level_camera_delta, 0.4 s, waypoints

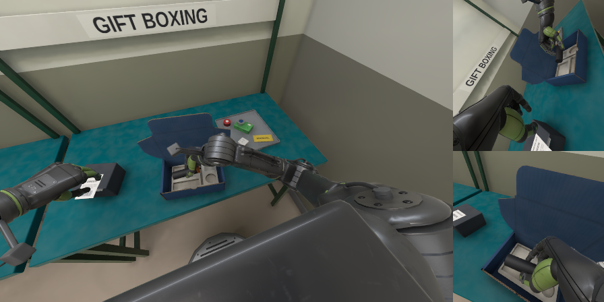R -136 472 261, -39 88 -26, -32 14 94, 11, tips 15 30 124, 16 67 125, 7 45 62, -10 43 56, -22 42 51. L -390 408 183, -15 91 38, -55 24 -80, 13, tips 15 -27 124, 15 -66 126, 6 -44 74, -10 -40 66, -21 -39 60. Base. Head -20 53. Camera 585, 0 80 59, 100 0 0

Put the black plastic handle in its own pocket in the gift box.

R478542491497505506489t502515496i502483495m500500500r500499500l501499501 L500500500500500500501t500500500i500499500m500500500r500500500l500500500 B500500500
